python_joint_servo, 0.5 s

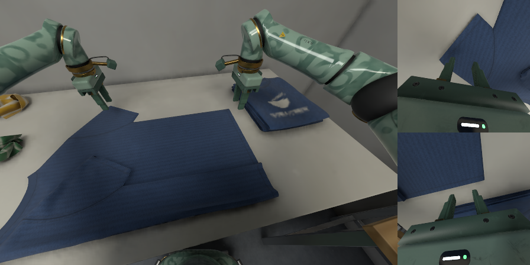R joints 107 24 -80 73 -136 125 -95, 629 -148 888, -1 0 -100, 98 18 -1, 40. L joints 109 45 -85 67 -130 116 -97, 648 362 870, 2 -1 -100, -98 -18 -2, 40. Torso joints 167. Base. Head 0 50. Camera 226 0 1193, 64 0 -77, 0 -100 0
right.servo_j([1.876, 0.424, -1.395, 1.282, -2.371, 2.177, -1.658])
right.gripper.move(0.040)
left.servo_j([1.897, 0.791, -1.490, 1.172, -2.265, 2.019, -1.685])
left.gripper.move(0.040)
torso.move(0.167)
base.move(0.000, 0.000, 0.000)
head.move(-0.001, 0.872)

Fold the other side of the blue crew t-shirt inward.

right.servo_j([1.803, 0.225, -1.414, 0.945, -2.370, 2.016, -1.747])
left.servo_j([1.854, 0.578, -1.518, 0.680, -2.239, 1.928, -1.890])
